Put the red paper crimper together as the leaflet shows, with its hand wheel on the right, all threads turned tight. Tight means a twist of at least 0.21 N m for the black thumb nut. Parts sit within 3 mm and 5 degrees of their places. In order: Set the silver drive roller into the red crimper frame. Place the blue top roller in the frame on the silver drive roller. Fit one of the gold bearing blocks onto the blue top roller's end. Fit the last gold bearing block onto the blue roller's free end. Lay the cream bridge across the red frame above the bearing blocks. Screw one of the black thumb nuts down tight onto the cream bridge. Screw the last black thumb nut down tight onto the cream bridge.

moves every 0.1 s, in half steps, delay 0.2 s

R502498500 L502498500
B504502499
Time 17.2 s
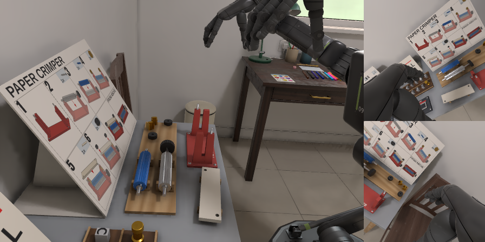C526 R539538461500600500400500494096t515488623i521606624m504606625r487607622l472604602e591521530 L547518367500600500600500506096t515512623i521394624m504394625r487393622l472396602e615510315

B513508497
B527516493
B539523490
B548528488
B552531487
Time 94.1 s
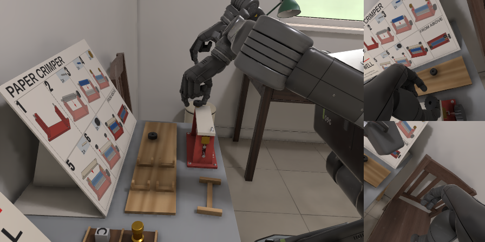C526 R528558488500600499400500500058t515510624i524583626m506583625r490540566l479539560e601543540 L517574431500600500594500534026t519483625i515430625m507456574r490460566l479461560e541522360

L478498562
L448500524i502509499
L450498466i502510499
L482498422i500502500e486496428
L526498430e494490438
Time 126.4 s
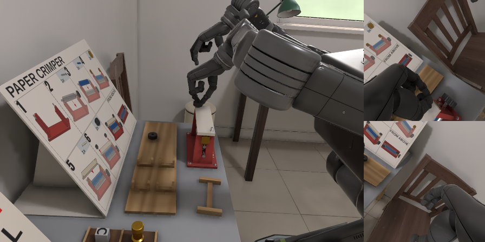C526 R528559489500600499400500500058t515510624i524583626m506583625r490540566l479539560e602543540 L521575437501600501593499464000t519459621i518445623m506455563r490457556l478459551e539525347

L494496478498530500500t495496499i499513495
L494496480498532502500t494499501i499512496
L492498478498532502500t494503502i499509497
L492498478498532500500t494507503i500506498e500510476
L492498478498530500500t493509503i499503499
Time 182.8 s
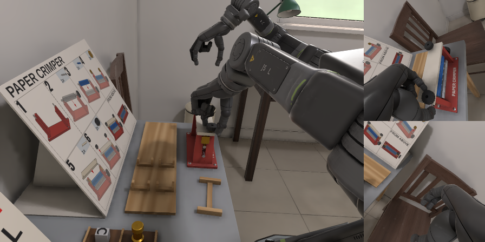C526 R528558488500600499400500500058t515510624i524583626m506583625r490540566l479539560e602543540 L526575398500600500557500418020t515478625i516429626m506456571r490459562l478460556e555529300

Lt501487497i502513497m500499498r500500499l501500499
Lt502477492i504522492m500500497r500500497l501500497
Lt503471489i504528489m500500497
L502496498500506500500m500500497r500500497l501500497
L502496498500514500500t503471489i504527489m500500497r500500497
L502496498502520500500m500500497l500500498
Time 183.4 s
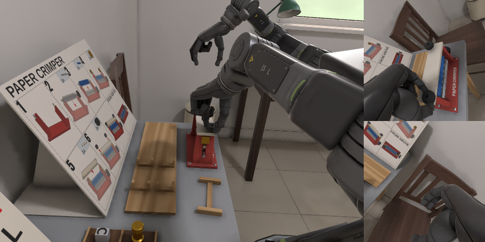C526 R528558488500600499400500500058t515510624i524583626m506583625r490540566l479539560e602543540 L525575398500600500557500418010t516471624i516435625m506457571r490460563l479461557e554529300

L502496498502520500500m500500497r500500497l500500498
L502496498500522500500
L502496500500522500500t501472489m500500497r500499497l500499498
L502496500500522500500
L504496500500522500500t500472489m500500497
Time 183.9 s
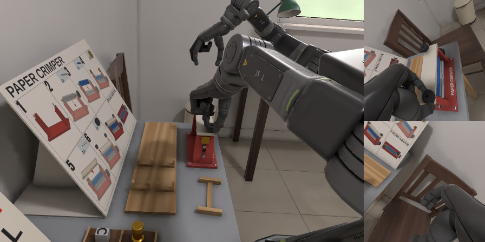C526 R528558488500600500400500500058t515510624i524583626m506583625r490540566l479539560e602543540 L525575398500600500545500411010t517470624i515435625m506456567r490460559l479461554e554531300

L504496500500520500500m500499498r499499498l500499499
hold
hold
Li505528488m500499499r500498499l500499499
hold
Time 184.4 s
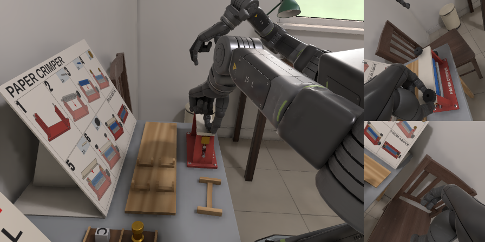C526 R528558488500600500400500500058t515510624i524583626m506583625r490540566l479539560e602543540 L525575398500600500530500405009t517469624i515435625m506456563r490458556l478459552e553534300

hold
L508498502
hold
L510496502500510500500
L510496502500518498500
L508498502500524498500e494508504
L510498502500524498500
L510496502500518500500
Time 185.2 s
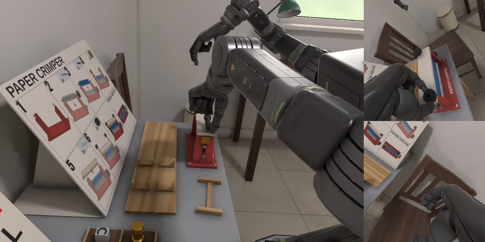C526 R528558488500600500400500500058t515510624i524583626m506583625r490540566l479539560e602543540 L525575398500600500526500404010t517469624i517435625m506455562r490457556l478458551e553535300

hold
hold
hold
L504498498500500500500
hold
Lt498474489
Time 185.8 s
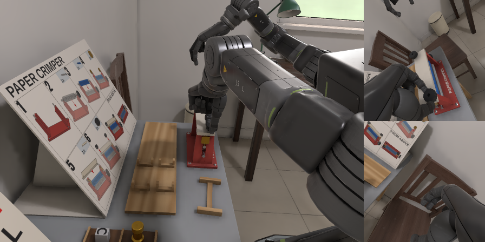C526 R528558488500600500400500500058t515510624i524583626m506583625r490540566l479539560e602543540 L524575398500600500516500401010t518469624i517435625m506455562r490457556l478458551e552536301

hold
L502498498500500500500
hold
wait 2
Lt497475490
L502498498500500500500
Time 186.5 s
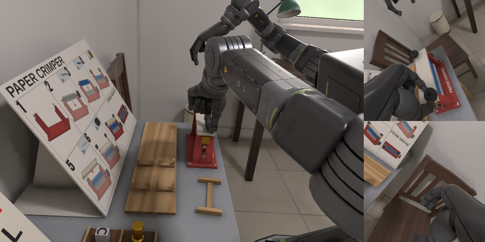C526 R528558488500600499400500500058t515510624i524583626m506583625r490540566l479539560e602543540 L524575398499600500517500401009t519468623i517435625m506455562r490457556l478458551e552536301

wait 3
L508498502500504498500t497484495i501518494
L514496504500506498500t499497499i500503499
L514496504500506498500t500501500i500499500
L510492502i501498500
L508468500t501500500i501499500
L508438494t501501500i501499500
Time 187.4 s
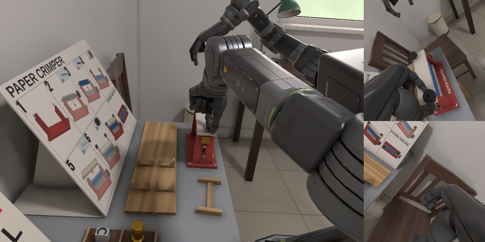C526 R528558488500600500400500500058t515510624i524583626m506583625r490540566l479539560e602543540 L525575398500600500515500401013t517472624i516433625m506455562r490457556l478458551e552536301

L518414478t500508500i501493500m500501503r500502502l500501502
L534412460t498512500i499490500m500501506r500501504l500501503e530464476
L548420444i498493500r500502507l501502506e544470458
L556432436t498505500i498497500m500500506l500501504e548480454
L550450442t498502500i499499500m500500505r500500504e544492458
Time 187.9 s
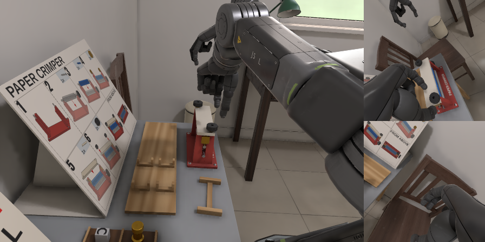C526 R528558488500600499400500500058t515510624i524583626m506583625r490540566l479539560e602543540 L529559394500600500515500401025t517480624i517425625m506456567r490458558l478459553e555531299

L538464456m500501505r500500502l500500502e532494472
L520480476r500500502e516498486
Le506500494
Lm500500501r500500502l501500501
Lr500501501
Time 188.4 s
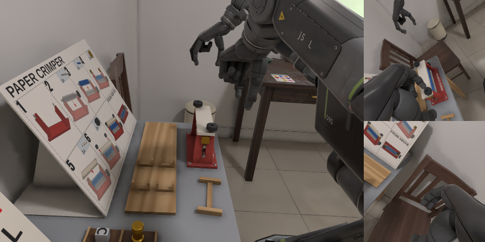C526 R528558488500600499400500500058t515510624i524583626m506583625r490540566l479539560e602543540 L538550383500600500515500401029t515484624i515423625m506457573r490459564l478460558e564528291

Lr500501501l500500501
Ll500501501
hold
hold
hold
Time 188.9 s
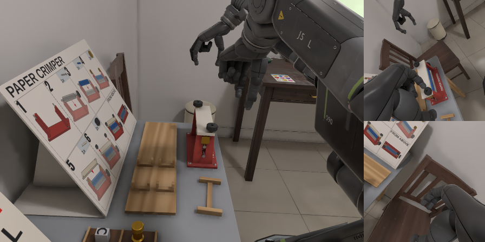C526 R528558488500600500400500500058t515510624i524583626m506583625r490540566l479539560e602543540 L538550383500600500515500401029t515484624i515423625m506457574r490460566l478461559e564528291

hold
hold
hold
